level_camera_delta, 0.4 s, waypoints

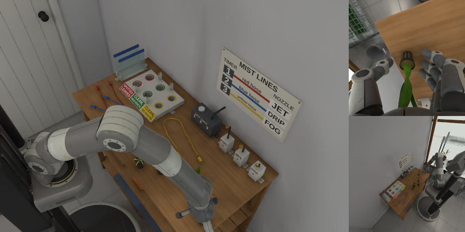R 121 1210 462, 13 99 4, -30 0 95, 71, tips 0 -48 176, 30 46 178, 0 46 178, -30 46 178. Camera 1258, 0 77 64, 100 0 0

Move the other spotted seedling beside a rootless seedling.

R497357522501500499501t500499500i500500500m500501500r500501500
